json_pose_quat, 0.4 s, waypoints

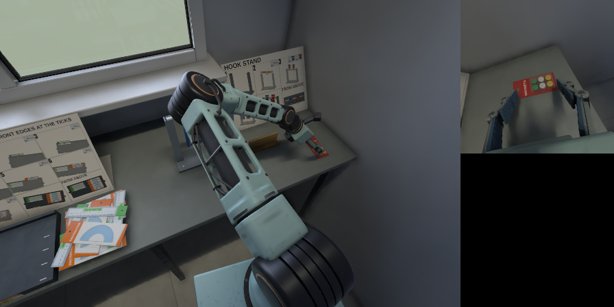R 497 -381 59, 6 -68 -73, -100 -9 -1, 92. Base. Camera -6 115 732, 61 -17 -77, -26 -96 0
{"arm": {"position": [0.497, -0.381, 0.059], "rotation": [0.246, 0.685, -0.629, 0.273], "gripper": 0.092}, "base": [0.000, 0.000, 0.000]}

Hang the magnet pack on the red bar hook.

{"arm": {"position": [0.489, -0.403, 0.034], "rotation": [0.247, 0.682, -0.632, 0.272], "gripper": 0.066}}
